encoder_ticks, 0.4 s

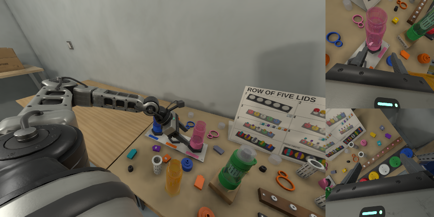R joints 128 73 -103 111 -94 87 47, 461 -359 1109, 49 -9 -87, -17 -99 0, 110. L joints 79 83 -95 126 -92 33 -12, 414 224 912, 45 -54 -71, -77 -64 0, 66. Torso joints 384. Base. Head 44 33. Camera 104 62 1277, 60 58 -55, 70 -71 0
3499,2880,874,3316,979,3037,2579,110,2947,2995,964,3477,999,2429,1912,66,384,0,0,2048,2553,2428

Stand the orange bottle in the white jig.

3499,2880,874,3316,979,3037,2579,110,2964,3031,1027,3422,1400,2669,1358,63,384,0,0,2048,2553,2428
